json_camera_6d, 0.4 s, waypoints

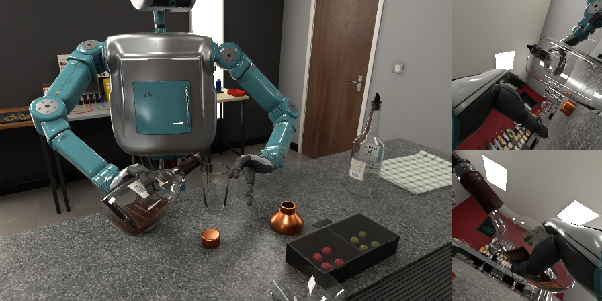R -162 109 707, 65 57 -49, 16 -74 -65, 61, tips 17 10 124, 21 86 125, 4 87 125. L 42 99 829, -28 73 -62, 39 68 62, 96, tips 15 12 123, 21 -106 124, 4 -106 125. Base. Camera 496, 0 -93 -37
{"right": {"position": [-0.162, 0.109, 0.707], "rotation": [0.738, -0.344, 0.581, 0.165, -0.742, -0.649], "gripper": 0.061, "thumb": [0.017, 0.010, 0.124], "index": [0.021, 0.086, 0.125], "middle": [0.004, 0.087, 0.125]}, "left": {"position": [0.042, 0.099, 0.829], "rotation": [-0.876, 0.069, 0.478, 0.393, 0.676, 0.623], "gripper": 0.096, "thumb": [0.015, 0.012, 0.123], "index": [0.021, -0.106, 0.124], "middle": [0.004, -0.106, 0.125]}, "base": [0.000, 0.000, 0.000]}

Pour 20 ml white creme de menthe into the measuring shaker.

{"right": {"position": [-0.165, 0.087, 0.694], "rotation": [0.756, -0.101, 0.647, 0.305, -0.820, -0.484], "gripper": 0.046, "thumb": [0.017, 0.053, 0.112], "index": [0.020, 0.056, 0.120], "middle": [0.004, 0.069, 0.122]}, "left": {"position": [0.042, 0.098, 0.829], "rotation": [-0.876, 0.069, 0.478, 0.393, 0.677, 0.622], "gripper": 0.096, "thumb": [0.015, 0.012, 0.123], "index": [0.021, -0.106, 0.124], "middle": [0.004, -0.106, 0.125]}, "base": [0.000, 0.000, 0.000]}
